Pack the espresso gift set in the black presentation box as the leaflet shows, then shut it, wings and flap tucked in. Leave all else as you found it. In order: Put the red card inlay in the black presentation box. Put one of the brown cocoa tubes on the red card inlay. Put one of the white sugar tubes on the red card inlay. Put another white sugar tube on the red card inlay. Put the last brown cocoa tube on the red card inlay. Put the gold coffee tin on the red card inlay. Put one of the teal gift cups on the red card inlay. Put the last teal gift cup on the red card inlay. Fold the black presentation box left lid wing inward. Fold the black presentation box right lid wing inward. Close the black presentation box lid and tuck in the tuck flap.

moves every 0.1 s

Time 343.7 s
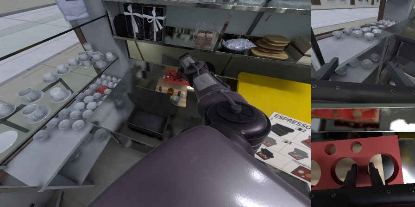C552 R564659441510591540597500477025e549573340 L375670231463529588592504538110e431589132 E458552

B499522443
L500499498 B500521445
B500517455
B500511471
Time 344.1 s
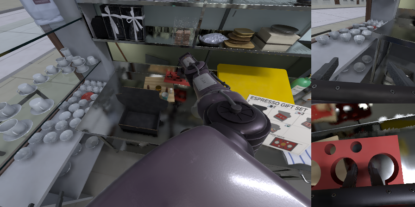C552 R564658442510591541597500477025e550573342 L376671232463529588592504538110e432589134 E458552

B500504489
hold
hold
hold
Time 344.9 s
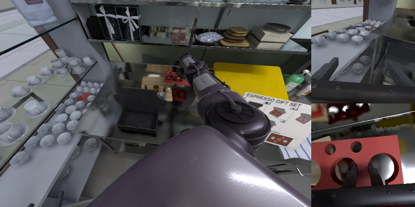C552 R564659442510591541597500477025e550573341 L376670232463529588592504538110e432589133 E458552

hold
hold
hold
hold
R496495494
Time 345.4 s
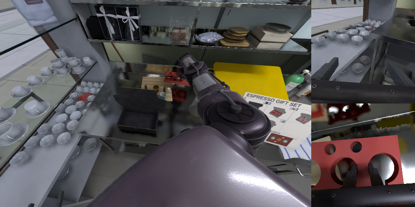C552 R564659442510591541597500477025e549573341 L376670232463529588592504538110e431589133 E458552

R489489490
R481479485
R475474480
R469470477
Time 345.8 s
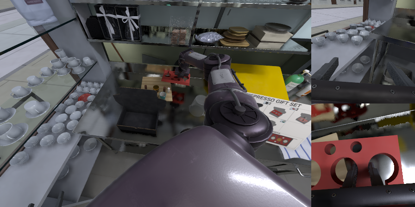C552 R557651436510591541597500477025e567563339 L376670232463529588593504538110e431589133 E458552

R465469475
R464469473499499500500
R464469471
R465470470499499500500
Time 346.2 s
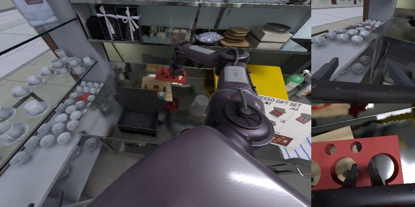C552 R542638425510591541597500478025e576557336 L376671232463529588593504538110e432589133 E458552

R466470469500499500500e503488499 Le500500500
R466471468500498501500e501487500
R466472468e497491502
R467473467499499500500e493495504
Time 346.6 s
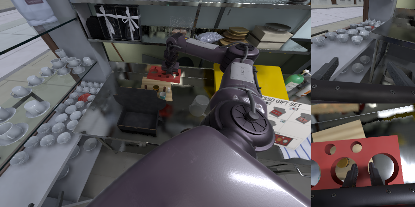C552 R527624412508590542598501480025e578552336 L376670232463529588592504538110e431589133 E458552

R466474466e488493506
R468477467498499500500e487485505
R471479468499498500500e487475504
R472480468e484467503
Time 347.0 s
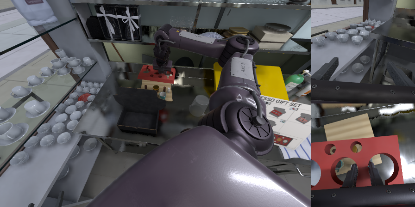C552 R514614397507590542598500482025e574546337 L376670232463529588592504538110e432589133 E458552

R472479465499499500500e482463501
R471478462499498500500e480462499
R471480460e476464498
R471482459499499500500e474467497
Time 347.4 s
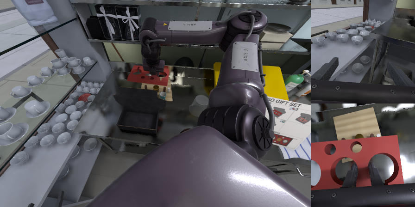C552 R501605381506590542599500484025e566530337 L376670232463529588592504538110e432589133 E458552

R471485458e472468495
R472488456499499500500e469463490
R473491454500498500500e467461486
R475496453e466467485
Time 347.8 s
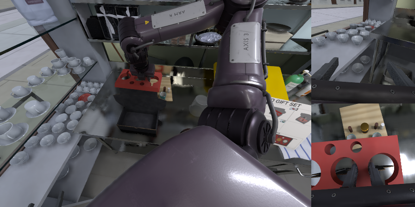C552 R488600362506590542599500486025e554514332 L376671232463529588592504538110e432589133 E458552

R477503453499499500500e466479489
R480511454e466491495
R485523457499499500500e466500500
R490533464e466508503
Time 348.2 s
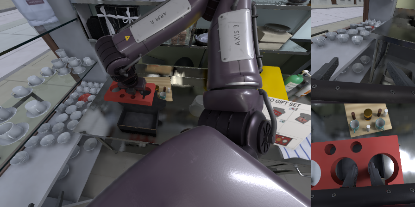C552 R480605342506591542599499487025e539508329 L376671232463529588592504538110e432589134 E458552

R496542473500499501500e468515506
R501548483500499501500e472520509
R506550493e478528512
R509550501e485533515
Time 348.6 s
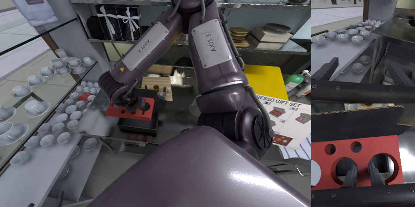C552 R479625334506591542599500488025e526517333 L376671232463529588593504538110e432589134 E458552

R511550507e490533514
R511549512e497539515
R510546514e509547518
R509540515e515547516
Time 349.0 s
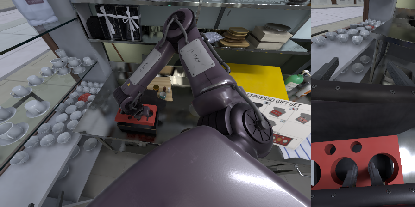C552 R483648338505591542599500488025e525535339 L376670232463529588592504538110e432589133 E458552

R507529511e513535510
R504516506
R502506501
hold
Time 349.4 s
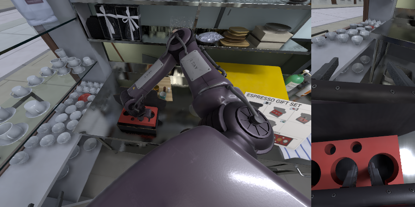C552 R484657341505591542599500488025e528545342 L376670232463529588592504538110e432589133 E458552

hold
hold
hold
hold
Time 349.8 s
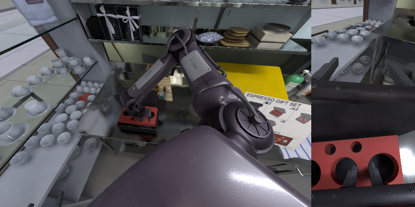C552 R485657341505591542599500488025e528545342 L376670232463529588593504538110e432589133 E458552

R502500501
R503500501
hold
hold
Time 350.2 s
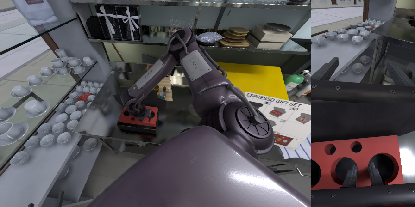C552 R485657342505591542599500488025e528545342 L376670232463529588593504538110e432589133 E458552

R499505501499501500500
R497511501e499513501
R498518501e502523502
R500524501500500501500e502525502
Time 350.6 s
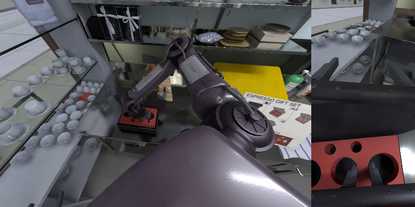C552 R484664342506591541599499487025e528551343 L376671232463529588593504538110e432589133 E458552

R501526500e503526501
R501525499e504527500
R501523500e504525499
R501523500
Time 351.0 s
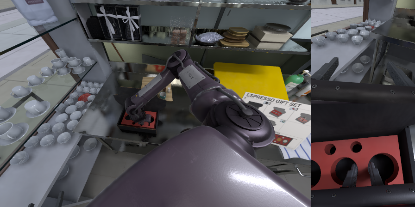C552 R484675342506591541599500487025e529562342 L376670232463529588592504538110e432589133 E458552

R501520499
R501515499
R501510499
R501506500
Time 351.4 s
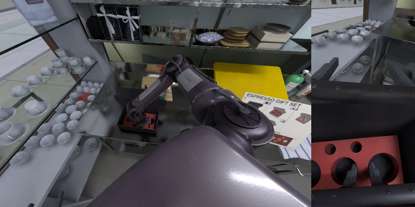C552 R484681342505591541599500487025e528567341 L376670232463529588593504538110e432589133 E458552

R501503500
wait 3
R502500500500500500510
R502500500500500500507
hold
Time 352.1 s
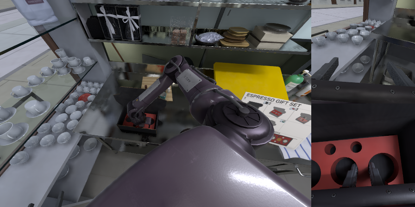C552 R484682342505591541599500487025e528567341 L376670232463529588593504538110e432589133 E458552

hold
hold
R501499500
hold
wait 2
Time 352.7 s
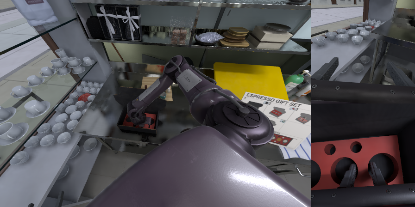C552 R484682342505591541599500487032e528567341 L376670232463529588593504538110e432589133 E458552

R501498499
R501495500
R501490500
R501479500500498500500
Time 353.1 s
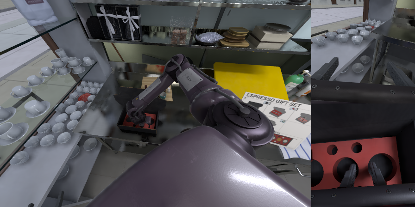C552 R484678342505591541599500488032e529566342 L376670232463529588593504538110e432589133 E458552

R500465500500495500500
R499455500500492500500
R498450500501489500500e515469505
R496448501502487500500e515469502
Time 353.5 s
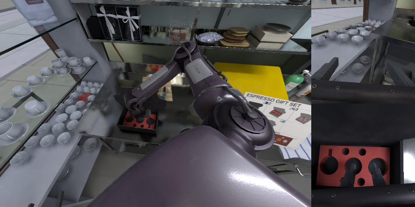C552 R482658342499591542600500502032e535555344 L376670232463529588593504538110e432589133 E458552

R496449503502486500500e521470500
R496449504501486500500
R495449506501487500500
R495450508502487500500
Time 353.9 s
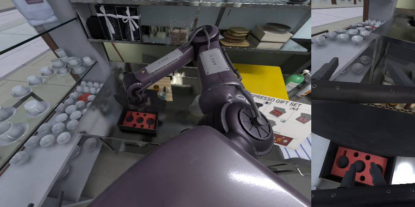C552 R480635345489590543597500523032e546542343 L376670232463529588593504538110e432589133 E458552

R495450510502488500500e522475494
R495450513502489500500e521472492
R495452517502489501500e523480491
R495456524502490501500e524489492
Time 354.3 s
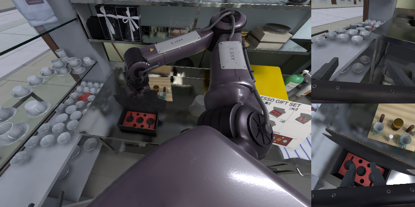C552 R477613351481588543592500540032e557533340 L376671232463529588593504538110e432589134 E458552

R496461532502491501500e521494493
R498472539502491501500
R500486546503492501500
R502501549503493502500
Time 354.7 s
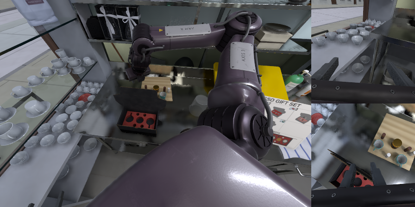C552 R475603370474586543586500552032e565533338 L376671232463529588593504538110e432589133 E458552

R504515548503494502500
R506524544503495502500
R506529541503496502500
R506532538503497502500
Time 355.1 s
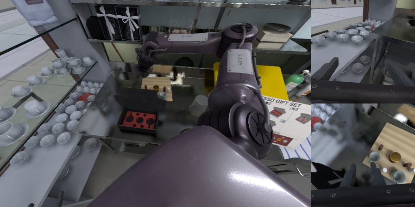C552 R476614390468584544582500558032e569539338 L376670232463529588593504538110e432589133 E458552

R507536536503498502500
R507538534503499502500
R506539532503500502500
R506540531503501502500
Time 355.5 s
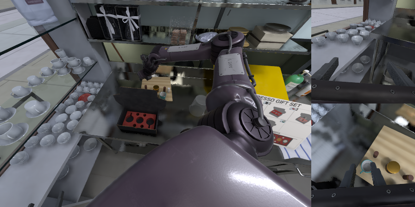C552 R479631405466581547581500559032e566545340 L376670232463529588592504538110e432589133 E458552

R506541529503501502500
R506542528502501502500e484526506
R506543527502502502500
R505543525503503502500
